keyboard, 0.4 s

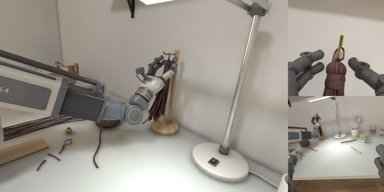R -281 66 -196, 62 14 77, 76 13 -64, 126, tips 0 -75 146, 12 74 147, -12 74 147. L 92 59 617, 50 -67 54, 66 -10 -74, 39, tips 0 29 145, 12 -28 147, -12 -27 147. Camera 349, 2 31 95, 100 -6 0

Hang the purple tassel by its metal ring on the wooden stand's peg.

L> a4 f4 s5 z25 thumb 0 15 0 index 0 -14 0 middle 0 -14 0
